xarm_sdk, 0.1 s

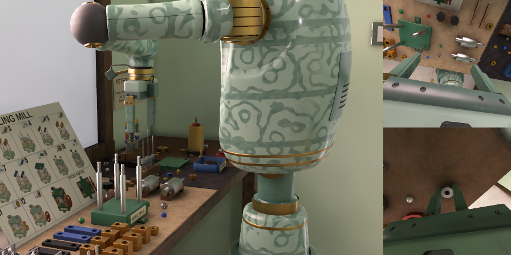R 289 -617 22, -1 0 -100, -64 -77 1, 25. L 346 118 220, 1 1 -100, 2 -100 -1, 110. Base. Camera -319 1424 491, 36 -91 -19, -93 -37 1
right.set_servo_cartesian([289.2, -617.4, 22.2, 179.5, 0.7, -40.0])
right.set_gripper_position(191)
left.set_servo_cartesian([345.8, 117.6, 220.3, -179.5, -0.4, 1.0])
left.set_gripper_position(850)
base.move(0.0, 0.0, 0.0)

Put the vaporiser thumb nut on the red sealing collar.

right.set_servo_cartesian([292.5, -614.3, 54.7, 179.5, 0.7, -39.0])
right.set_gripper_position(7)
left.set_servo_cartesian([345.7, 117.8, 220.4, -179.5, -0.4, 1.0])
base.move(0.0, 0.1, 0.0)
